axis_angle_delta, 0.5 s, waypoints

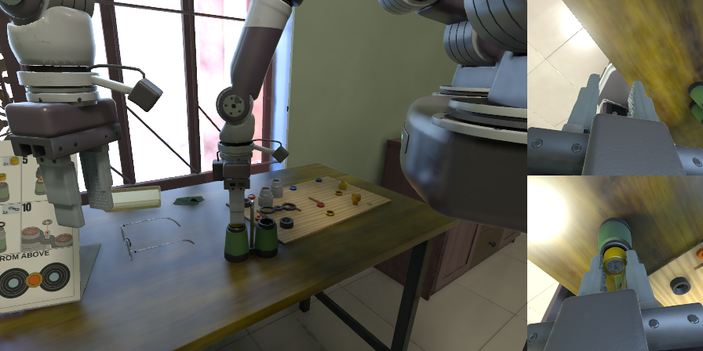R 440 7 102, -1 -1 -100, 56 -83 0, 26. L 466 293 226, 0 0 -100, 25 -97 0, 36. Base. Camera 133 481 382, 44 -84 -33, -88 -47 3

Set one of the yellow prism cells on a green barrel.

right position: 0.0 0.0 -1.1; rotation: -0.58 0.81 -0.11 0.1; gripper: 4.0
left position: 0.0 0.0 0.0; rotation: 0.42 0.49 -0.77 0.1
